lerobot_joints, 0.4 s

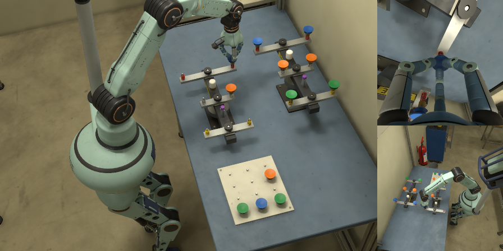R joints -27 32 87 -4 55 -57, 485 247 164, 0 0 -100, 7 100 0, 14, tips 0 -18 146, 12 6 144, -12 6 144. Torso joints 288. Base. Camera 95 -1209 1597, 7 62 -78, 97 -23 -9
{"j1.pos": -26.7, "j2.pos": 31.9, "j3.pos": 87.2, "j4.pos": -3.8, "j5.pos": 54.5, "j6.pos": -57.0, "grip.pos": 10, "thumb_x.pos": 0.0, "thumb_y.pos": -17.9, "thumb_z.pos": 145.5, "index_x.pos": 11.9, "index_y.pos": 6.1, "index_z.pos": 144.0, "middle_x.pos": -11.9, "middle_y.pos": 5.6, "middle_z.pos": 143.9, "t1.pos": 287.7, "forward.pos": 0.0, "left.pos": 0.0, "turn_left.pos": 0.0}

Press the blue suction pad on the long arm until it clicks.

{"j1.pos": -26.7, "j2.pos": 31.8, "j3.pos": 87.1, "j4.pos": -3.4, "j5.pos": 54.9, "j6.pos": -57.3, "grip.pos": 23, "thumb_x.pos": 0.0, "thumb_y.pos": -23.8, "thumb_z.pos": 149.1, "index_x.pos": 21.4, "index_y.pos": 12.4, "index_z.pos": 148.4, "middle_x.pos": -20.5, "middle_y.pos": 12.4, "middle_z.pos": 148.4, "t1.pos": 287.2, "forward.pos": 0.0, "left.pos": -0.2, "turn_left.pos": 0.0}
